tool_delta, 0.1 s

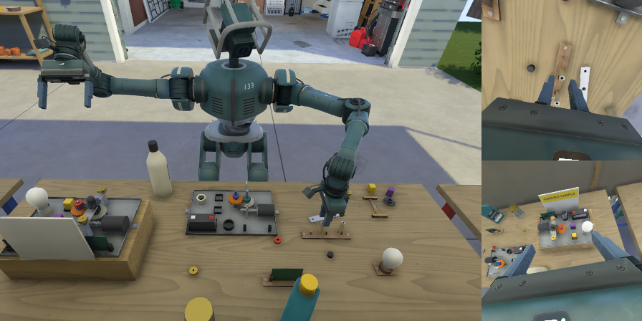R -489 335 683, 7 69 -72, -100 0 -9, 110. L 283 657 551, 0 100 0, 0 0 100, 28. Base. Camera 743, 1 61 79, 100 -2 0

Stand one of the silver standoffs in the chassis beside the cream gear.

R500500500 L500500519500500500500 B500500500
